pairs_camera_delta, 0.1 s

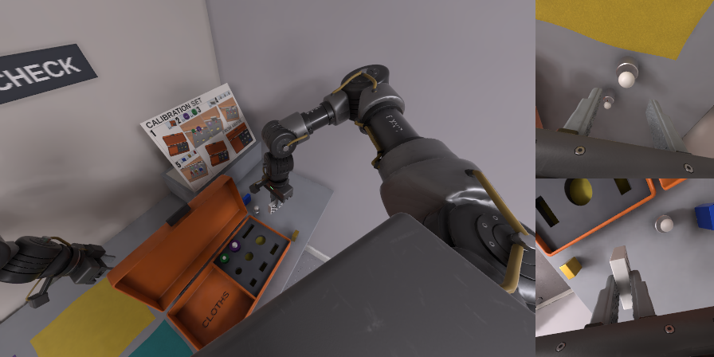R 31 91 684, 0 67 74, -66 -56 50, 15. L -474 270 554, 15 49 86, -83 -41 37, 56. Base. Head -30 48. Camera 709, 0 -67 -74

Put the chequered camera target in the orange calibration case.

R: position x=-33 y=+25 z=-20 rotation rx=+0.0 ry=-3.7 rz=-4.1 grip=-15 | L: position x=+0 y=+0 z=+0 | base forward=+0 left=+0 turn_left=+0.0
